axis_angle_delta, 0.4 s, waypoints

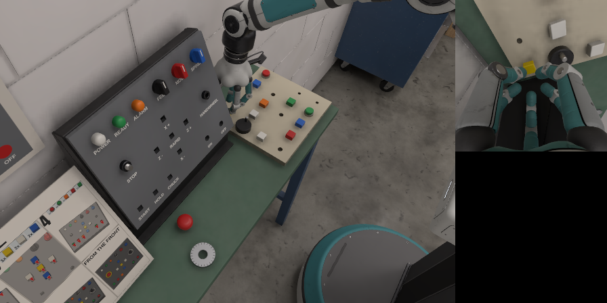R 714 93 60, 0 18 -98, -30 94 17, 34, tips 0 -25 147, 23 -8 146, 14 20 146, -14 20 146, -24 -8 147. Base. Camera 341 665 831, 30 -47 -83, -82 -58 4

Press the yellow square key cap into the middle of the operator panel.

position: 0.0 0.0 -1.6; rotation: -0.09 -0.96 -0.27 0.1; gripper: 3.4; index: 0.0 0.0 0.0; middle: 0.0 0.0 0.0; ring: 0.0 0.0 0.0; little: 0.0 0.0 0.0
base: 0.0 0.0 0.0
